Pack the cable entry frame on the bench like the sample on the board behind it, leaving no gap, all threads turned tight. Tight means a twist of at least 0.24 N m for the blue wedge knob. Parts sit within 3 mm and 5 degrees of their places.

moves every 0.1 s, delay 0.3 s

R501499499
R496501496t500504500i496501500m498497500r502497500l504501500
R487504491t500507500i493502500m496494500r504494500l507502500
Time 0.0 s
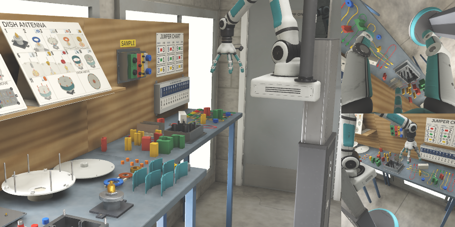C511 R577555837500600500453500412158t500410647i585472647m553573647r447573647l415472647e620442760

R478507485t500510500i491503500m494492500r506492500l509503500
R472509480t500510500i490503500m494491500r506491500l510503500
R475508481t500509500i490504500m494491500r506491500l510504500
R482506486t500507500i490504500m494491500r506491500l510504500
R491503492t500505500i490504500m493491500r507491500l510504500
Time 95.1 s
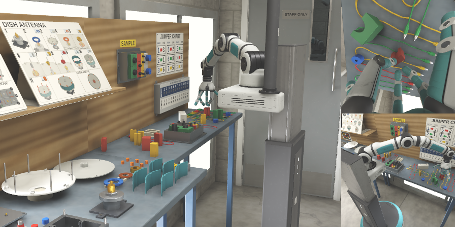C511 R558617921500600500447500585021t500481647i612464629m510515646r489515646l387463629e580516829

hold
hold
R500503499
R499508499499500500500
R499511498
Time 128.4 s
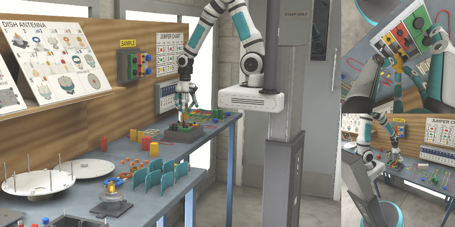C511 R518602794500600500408499540026t500480647i597469640m511516646r486518647l403468641e570457763

R501502499502494499500
R501501499
R502504500
R502508500
R501510500
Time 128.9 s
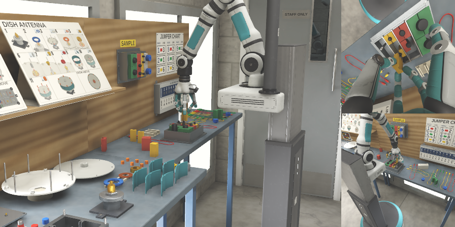C511 R518603794501600503406500533026t500480647i597469640m511516646r486518647l403468641e569458763

R501511500
R501514501
R501516501
R501515500
R501512500
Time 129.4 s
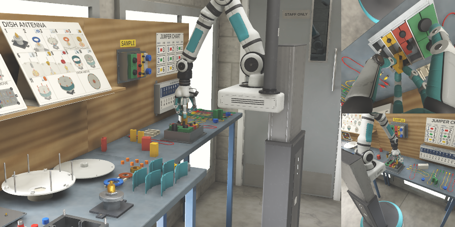C511 R518609794501600503406500533026t500480647i597469640m511516646r486518647l403468641e565460765

R501507500
hold
hold
hold
Rt500502499m499500500r503498499
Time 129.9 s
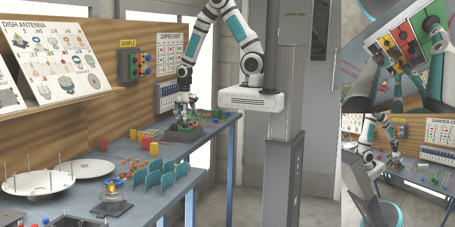C511 R518616794501600503406500533026t500480647i597469640m511516646r486518647l403468641e560463768

R501500500t500501500m500499500r500499500
Rt500499500m500501500r500501500
Rm500501500r500501500
Rt500499500m500502500r500501500
R502498500t500498500m501502500r499501500
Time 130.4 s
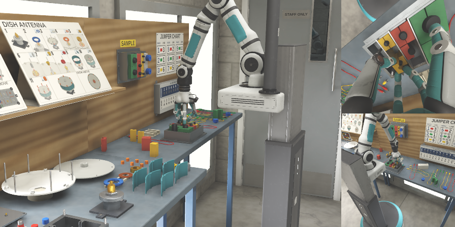C511 R518616794501600503406500533027t500479647i597469640m512516647r486519647l403468641e560463768

R501491500500499500500t500496500m502504500r498503500
R500485499t500503500i516495489m499498500r503497499l485495488
R494485494499496500500t500502500m499499500r502498499
R486490489499491500500t500513494i510496493m493490495r508490494l489497492
R475496481500483500500t500502500i505498496m499498500r501499500l494498495
